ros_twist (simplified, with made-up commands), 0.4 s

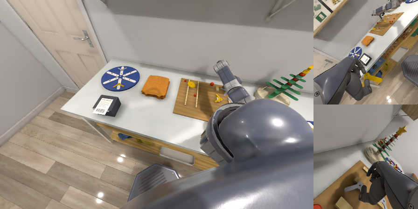R 332 -762 48, -10 -17 -98, -51 -84 20, 17, tips 17 24 107, 17 70 107, 6 43 74, -10 40 66, -22 39 60. L 333 320 353, 0 0 -100, -50 87 0, 8, tips 18 -30 106, 18 -63 108, 6 -44 66, -10 -41 59, -21 -41 53. Base. Head -28 53. Camera 98 -35 586, 53 -28 -80, -47 -88 0

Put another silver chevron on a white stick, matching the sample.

right_twist: {linear: {x: -0.001, y: 0.000, z: -0.040}, angular: {x: 0.03, y: 0.11, z: 0.03}}
right_gripper: {position: 0.017}
right_thumb: {thumb_x: 0.000, thumb_y: 0.000, thumb_z: 0.000}
right_index: {index_x: 0.000, index_y: 0.000, index_z: 0.000}
right_middle: {middle_x: 0.000, middle_y: 0.000, middle_z: 0.000}
right_ring: {ring_x: 0.000, ring_y: 0.000, ring_z: 0.000}
right_little: {little_x: 0.000, little_y: 0.000, little_z: 0.000}
left_twist: {linear: {x: 0.000, y: 0.000, z: 0.000}, angular: {x: 0.00, y: 0.00, z: 0.00}}
left_gripper: {position: 0.000}
left_thumb: {thumb_x: 0.000, thumb_y: 0.000, thumb_z: 0.000}
left_index: {index_x: 0.000, index_y: 0.000, index_z: 0.000}
left_middle: {middle_x: 0.000, middle_y: 0.000, middle_z: 0.000}
left_ring: {ring_x: 0.000, ring_y: 0.000, ring_z: 0.000}
left_little: {little_x: 0.000, little_y: 0.000, little_z: 0.000}
cmd_vel: {linear: {x: 0.000, y: 0.000}, angular: {z: 0.000}}
head: {pan: 0.00, tilt: 0.00}
